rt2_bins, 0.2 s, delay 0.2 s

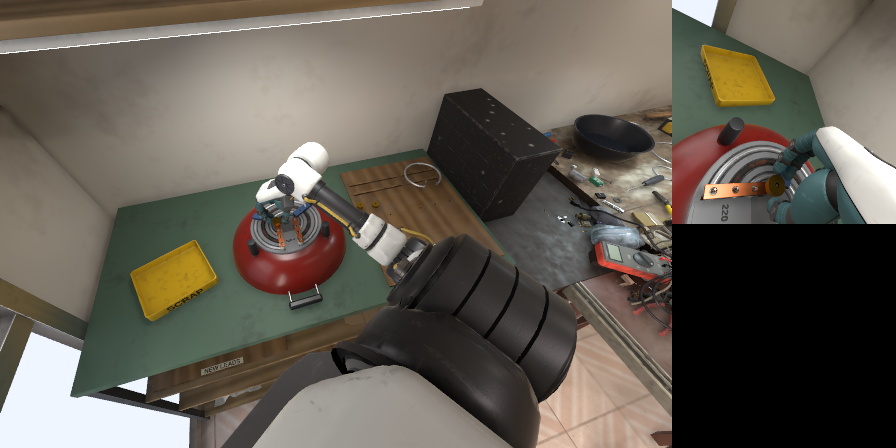R 474 -344 150, 0 0 -100, 90 44 0, 25, tips 14 26 124, 24 66 125, 7 67 125, -10 43 56, -22 41 51. Base. Head -51 51. Camera 38 -65 732, 40 -49 -78, -78 -63 0

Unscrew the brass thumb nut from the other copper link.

0 128 128 128 129 127 51 184 128 128 128 128 128 128 128 129 129 128 126 132 128 126 132 128 128 128 128 128
